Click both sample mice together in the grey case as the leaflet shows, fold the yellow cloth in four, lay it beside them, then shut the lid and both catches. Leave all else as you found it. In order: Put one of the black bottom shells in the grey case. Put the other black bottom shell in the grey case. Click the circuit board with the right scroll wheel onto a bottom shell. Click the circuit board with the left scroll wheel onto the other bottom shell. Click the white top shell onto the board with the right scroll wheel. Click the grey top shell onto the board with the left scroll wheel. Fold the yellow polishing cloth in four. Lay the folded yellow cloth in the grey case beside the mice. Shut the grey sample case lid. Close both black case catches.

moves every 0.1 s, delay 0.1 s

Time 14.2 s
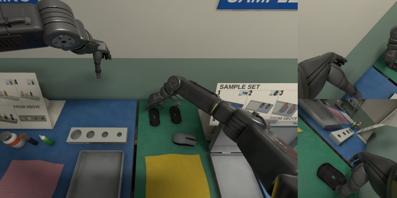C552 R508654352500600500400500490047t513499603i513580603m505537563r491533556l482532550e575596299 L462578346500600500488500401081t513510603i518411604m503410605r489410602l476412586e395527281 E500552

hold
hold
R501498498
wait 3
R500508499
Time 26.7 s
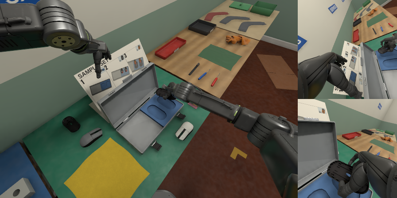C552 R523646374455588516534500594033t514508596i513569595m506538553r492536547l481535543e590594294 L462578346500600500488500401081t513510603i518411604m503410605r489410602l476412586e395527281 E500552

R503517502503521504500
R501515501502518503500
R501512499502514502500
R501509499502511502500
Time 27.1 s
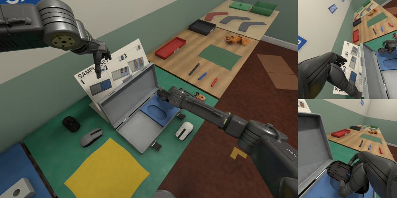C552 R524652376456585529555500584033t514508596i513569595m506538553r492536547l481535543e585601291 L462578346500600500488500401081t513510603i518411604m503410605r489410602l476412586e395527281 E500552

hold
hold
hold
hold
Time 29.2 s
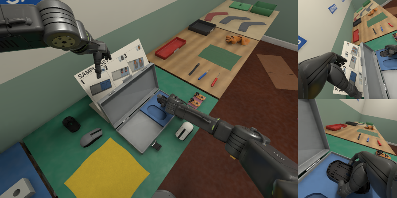C552 R525667376460587530560500580033t515508596i513569595m506538553r492536547l481535543e577606290 L462578346500600500488500401081t513510603i518411604m503410605r489410602l476412586e395527282 E500552

R501499499t498505499i500495499
R501498499t499502500i500498500
R501497499t500499501i500500501
R500496499t501498502i500501502
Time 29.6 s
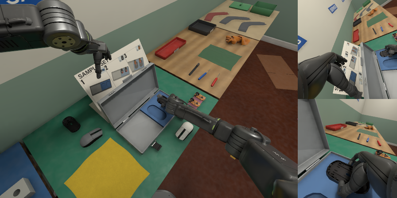C552 R525667375461587530560500580033t514508596i513570595m506538553r492536547l481535543e577606290 L462578346500600500488500401081t513510603i518411604m503410605r489410602l476412586e395527281 E500552

R501495501t500498503i500503503
R502495502t500496504i500505505m500500501r500499501l500499501
R503496502t499496503i500505504m500499505r500498503l501498502
Rt499497501i500504502r500498505l500499503
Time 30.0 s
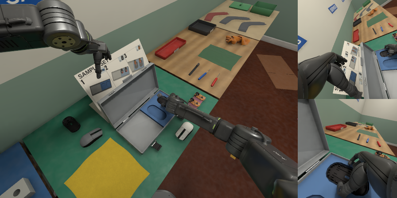C552 R526666376461587530560500580038t514505599i513574599m505538553r492535547l481535543e578605290 L462578346500600500488500401081t513510603i518411604m503410605r489410602l476412586e395527281 E500552

R499498497t499498500m500500505l501498504
R496499494m500500505l500499505
R495499493t499499500r500500502
Rm500499503
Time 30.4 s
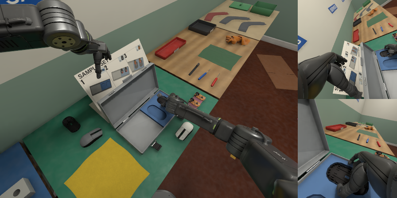C552 R525665375461587530560500580042t513502600i513577600m506537560r492534552l482533548e578605290 L462578346500600500488500401081t513510603i518411604m503410605r489410602l476412586e395527281 E500552

R500498498r500500502
R502496501m500500501r500500502l501500501
R503489502
R503482501
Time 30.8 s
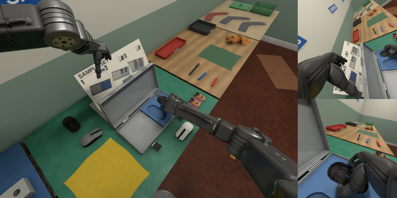C552 R525665375461587530560500580042t513502600i513577600m506537562r492534554l482533550e578606290 L462578346500600500488500401081t513510603i518411604m503410605r489410602l476412586e395527281 E500552

R502475500r500500501e510491505
R501473499e510490506
R500479499
hold
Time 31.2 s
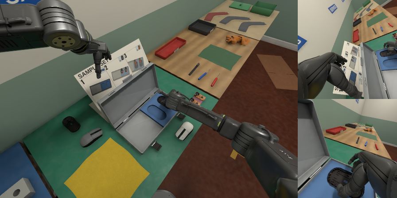C552 R525656375461587530561500580042t513502600i513577600m505537562r492534555l482533550e581603291 L462578346500600500488500401081t513510603i518411604m503410605r489410602l476412586e395527281 E500552

hold
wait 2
Lm500501500
Li498500500m500513500r500507501l500501501
Li497500500m500540488r500532497l501517506
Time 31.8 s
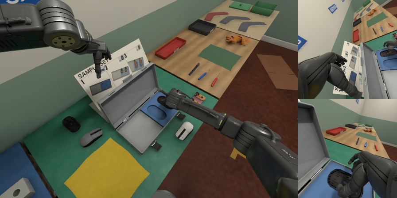C552 R525655375461587530560500580042t513502600i513577600m505537562r492534555l482533550e582602291 L462578346500600500488500401081t513510603i518411604m503411605r489410602l476412586e395527281 E500552

Li496500500m501547471r501553476l505544499
Li497500500m502537460r502548460l506553476
Li498500500m502517468r502526458l504537460
Lr501505474
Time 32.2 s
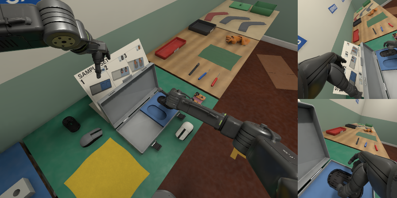C552 R525655375461587530560500580042t513502600i513577600m505537562r492534555l482533550e582602291 L462578346500600500488500401062t513510603i514411604m505461573r491465574l482463577e395527281 E500552

Lr500500492l500500484
Lr500500496l501500495
L496503498500501500500t500495501i500505501m500500499r500500498
L487508497500503500500
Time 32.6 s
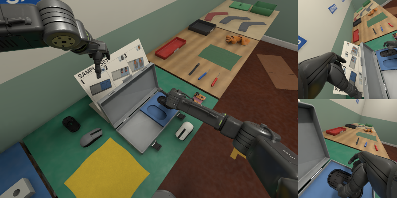C552 R525655375461587530560500580042t513502600i513577600m505537562r492534555l482533550e582602291 L462578346500600500488500401061t513511603i513411604m505463563r491467557l482467551e395527281 E500552

L475516496500505500500t500495501l500500499
L464523495500507500500t500495499i500505499
R500499499 L456530494500509500500t500487502i500513502m500500499r500500499
L451534493500510500500t500498500i500503499m499500500r500500499
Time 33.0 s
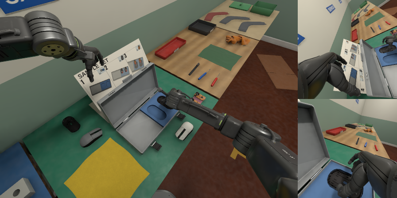C552 R525655375461587530560500580042t513502600i513577600m505537562r492534555l482533550e582602291 L453584345500600500482500402050t513503604i513419605m505463562r492466556l482467550e390532277 E500552

L450536493500511500500t500495500i500504500m500501500e475525465
L450538493500511500500t500485499i500514499m500500498r500500498l500499498
L451538493500511500500t500499499i499500500m501500500r500500501l500499500
L451539493500511500500t498506498i499494498r500500501l500500501
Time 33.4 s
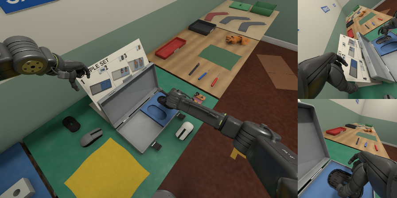C552 R525655375461587530560500580042t513502600i513577600m505537562r492534555l482533550e582602292 L436597343500600500469500405032t513492605i513430605m505464561r492466554l482467549e381541265 E500552

L452540493500510500500t500511498i500488498m500500501l500500501
L453541494501510501500t499507498
L455543494501511501500
L456544494500511501500
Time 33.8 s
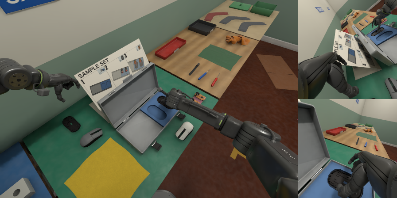C552 R525655376461587530560500580042t513502600i513577600m505537562r492534555l482533550e582602292 L419611340500600500457500410046t512501603i513420603m505464562r492466556l482467550e377549255 E500552

L458546494500511500500
L460548495500511500500t501500500
L463550495501509501500
L467553496501506501500
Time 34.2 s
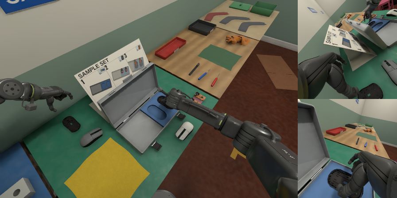C552 R525655376461587530560500580042t513502600i513577600m505537562r492534555l482533550e582602292 L404628338501600499445500416047t512501602i513420603m505464562r492466556l482467550e377553253 E500552

L474553496501504501500
L481550496
L488543497
L494533498
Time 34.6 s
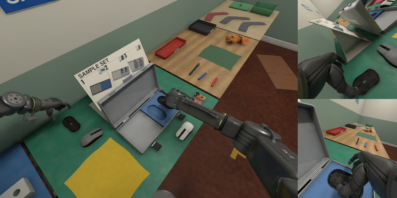C552 R525655375461587530560500580042t513502600i513577600m505537562r492534555l482533550e582602292 L395646337501600500441500419047t513501602i513420603m505464562r492466556l482467550e379559258 E500552

L497522499
hold
hold
hold
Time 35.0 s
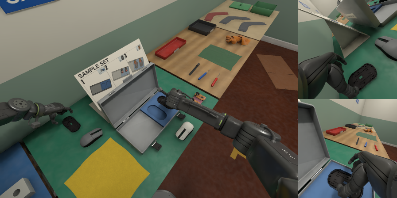C552 R525655375461587530560500580042t513502600i513577600m505537562r492534555l482533550e582602292 L394654337500600500441500419047t513501602i513420603m505464562r492466556l482467550e380564261 E500552

hold
hold
hold
L503499499
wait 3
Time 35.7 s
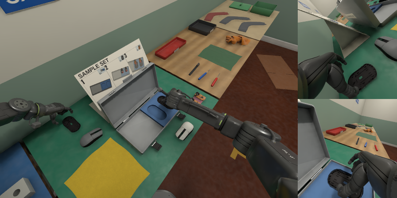C552 R525655375461587530560500580042t513502600i513577600m505537562r492534555l482533550e582602292 L394654337500600500441500419047t513501602i513420603m505464562r492466556l482467550e380564261 E500552

L501498499
hold
L501500499
L502507499
L502516499
L502526499
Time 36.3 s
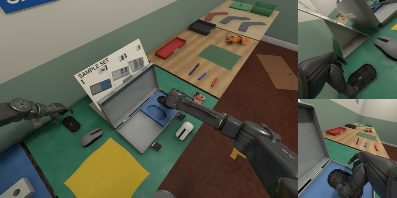C552 R525655376461587530560500580042t513502600i513577600m505537562r492534555l482533550e582602292 L394655337500600500441500419047t513501602i513420603m505464562r492466556l482467550e380564262 E500552

L502532499e510526508
L502532499e510529505
L502528499e510527503
L501520499e508521502
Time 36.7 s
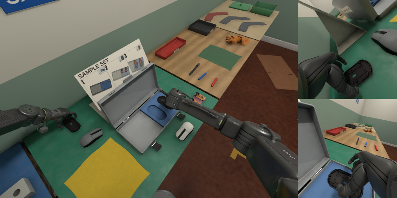C552 R525655375461587530560500580042t513502600i513577600m505537562r492534555l482533550e582602292 L395666337500600500441500419047t513501602i513420603m505464562r492466556l482467550e383572264 E500552

L501513499e506514502
L501506498e503508501
L501503498t499500500
hold
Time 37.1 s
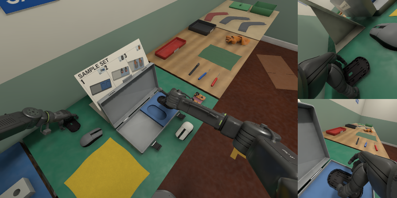C552 R525655376461587530560500580042t513502600i513577600m505537562r492534555l482533550e582602292 L394670337500600500441500419047t512501602i512420603m505464562r492466556l482467550e384577265 E500552

Lt500500501
hold
Lt500498499i500503497
L501505499t500495494i500505494
L500506499i500505494
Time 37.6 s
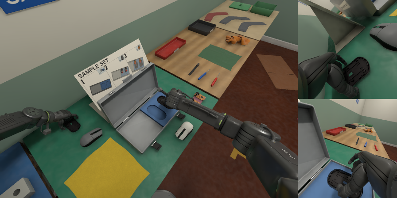C552 R525655376461587530560500580042t513502600i513577600m505537562r492534555l482533550e582602292 L394670338500600500441500419047t512501603i513420603m505464562r492466556l482467550e384577265 E500552

L501506499t501494494i500504494
Lt501492494i500505494e503508498
L503503500t500492494i500505495
Lt500495498i500502499
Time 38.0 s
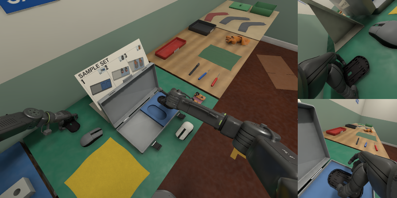C552 R525655376461587530560500580042t513502600i513577600m505537562r492534555l482533550e582602292 L394671337499600499441499419039t512497596i513427595m505464562r492466556l482467550e385579265 E500552

Lt500497502i501504502r500500499
Lt500496503i501506502m500500498r500500498l501500498
Li501507501m500500497
Lt500495501r500500497
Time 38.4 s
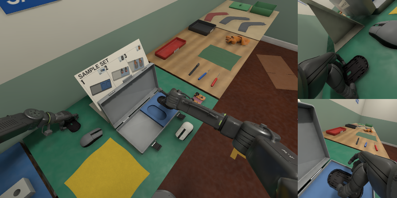C552 R525655376461587530560500580042t513502600i513577600m505537562r492534555l482533550e582602292 L395672337500600500441500419036t513495594i513428594m505463562r492466555l482467550e385580264 E500552

L500500499m500500497l500500498
L500498499
L501494499
L501489498t500494500m500500499r500499498l500499499
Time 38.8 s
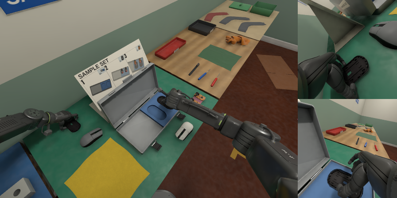C552 R525655376461587530560500580042t513502600i513577600m505537562r492534555l482533550e582602292 L395672337500600500441500419036t512495595i513429594m505463558r492466552l482467547e385580264 E500552

L501481499
L500475499t500494499i500505499m500500498l500499498
L501472499r500499498
L501473499t501493499i501506498m500500498l500500498
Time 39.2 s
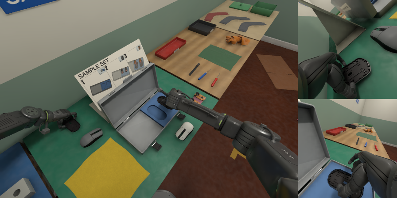C552 R525655375461587530560500580042t513502600i513577600m505537562r492534555l482533550e582602291 L395667337500600500441500419034t512493595i513430595m505463557r492466550l482466546e383576262 E500552

L501481499i501507498m500499498r500499498
L501490499
Lt500492499m500499498r500499498l500499499
hold
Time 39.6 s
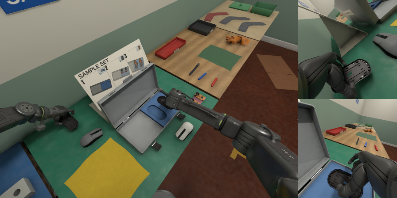C552 R525655376461587530560500580042t513502600i513577600m505537562r492534555l482533550e582602292 L395660337500600500441500419034t513493595i513430594m505463554r492465548l482466544e381571260 E500552

hold
R502490498500498500500 L501490499
R504479497499496499500 L501481499
R507466494498494498500 L501473499
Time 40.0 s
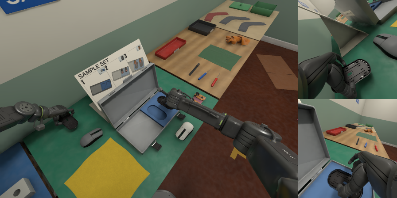C552 R525654375460587530559500580042t513502600i513577600m505537562r492534555l482533550e583602291 L395658337500600500441500419034t513493595i513430594m505462553r492464547l482465543e381571260 E500552

R510459491498492498500 L501471498
R514453488498491497500 L501479499
R516450486498490497500e532474500 L501488499
R518449484498489496500e532471499
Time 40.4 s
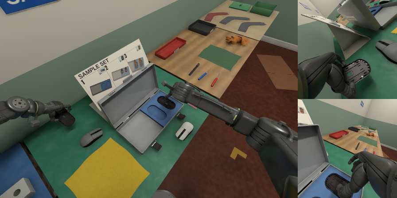C552 R529640372461589524552500585042t513502600i513577600m505537562r492534555l482533550e590597292 L395650337500600500441500419034t513493595i513430594m505462553r492464547l482465543e379566257 E500552

R518449483497489496500e532470497
R519450482497489496500e529471495
R519450482498489497500e527471494
R518455483498490497500
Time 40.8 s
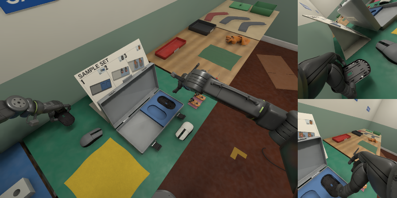C552 R535622367463591517541499591042t513502600i513577600m505537562r492534555l482533550e601587291 L395649337500600500441500419034t513493595i513430594m505462553r492464547l482465543e379566257 E500552

R516462485498492497500
R511475490498495498500
R505487495499497499500
R502496498
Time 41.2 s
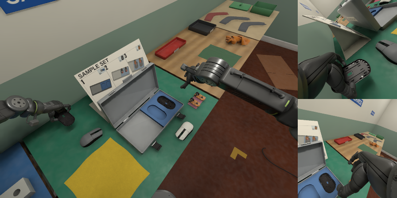C552 R540610363464593513533500594042t513502600i513577600m505537562r492534555l482533550e609579289 L395649337500600500441500419034t513493595i513430594m505462553r492464547l482465543e379566257 E500552

hold
hold
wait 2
B500499501
B500495504
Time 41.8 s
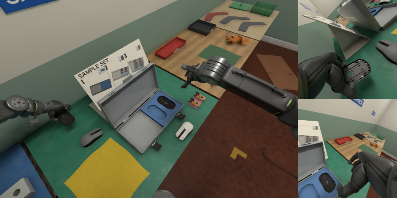C552 R540610362464593512532500595042t513502600i513577600m505537562r492534555l482533550e609578289 L395649337500600500441500419034t513493595i513430594m505462553r492464547l482465543e379566257 E500552

B501490509
B502485514
B502480519
B502474523
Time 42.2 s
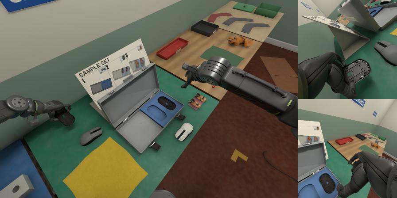C552 R540610362464593512532500595042t513502600i513577600m505537562r492534555l482533550e609578288 L395649337500600500441500419034t513493595i513430594m505462553r492464547l482465543e379566258 E500552

B503469528
B504465533
B505460537
B506456541
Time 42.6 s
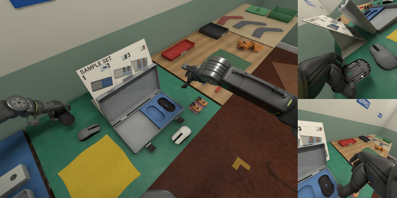C552 R540610363464593512532500595042t513502600i513577600m505537562r492534555l482533550e608578287 L395649337500600500441500419034t513493595i513430594m505462553r492464547l482465543e378566259 E500552

B506452545
B507448548
B507443552
B508440555
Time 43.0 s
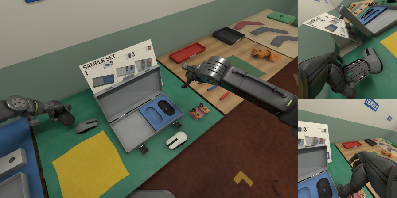C552 R541610362464593512532500595042t513502600i513577600m505537562r492534555l482533550e609578286 L395650337500600500441500419034t513493595i513430594m505462553r492464547l482465543e378566258 E500552

B508437558
B509435560
B510432563
B511430565
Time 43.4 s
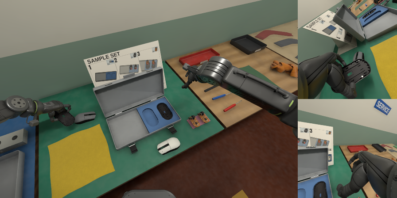C552 R541610362464592512532500595042t513502600i513577600m505537562r492534555l482533550e608578286 L395649337500600500441500419034t513493595i513430594m505462553r492464547l482465543e376566260 E500552

B511428566
B511427568
B511426569
B511425570
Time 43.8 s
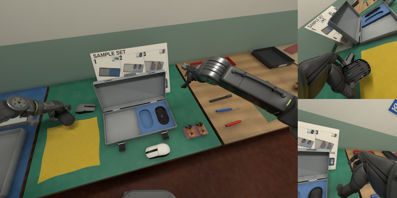C552 R540610363464593512532500595042t513502600i513577600m505537562r492534555l482533550e607578286 L395649337500600500441500419034t513493595i513430594m505462553r492464547l482465543e376566260 E500552

B511424570
B511425569
B511426569
Lt499493499i501507499 B511426569
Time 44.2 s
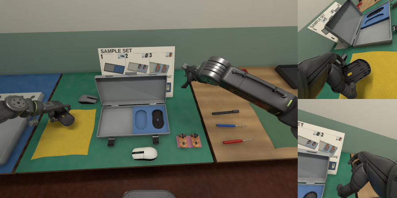C552 R540610362464593512532500595042t513502600i513577600m505537562r492534555l482533550e607578286 L394649337500600500441500419034t513493595i513430594m505462553r492464547l482465543e375566260 E500552

B511427568
B510429566
B510430564
B510432562
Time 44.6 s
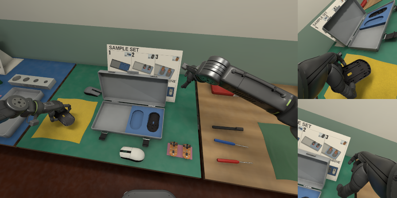C552 R540610363464593512532500595042t513502600i513577600m505537562r492534555l482533550e606578286 L394649337500600500441500419034t512493595i513430594m505462553r492464547l482465543e375566260 E500552

B509435560
B508439557
B508442554
B508445551
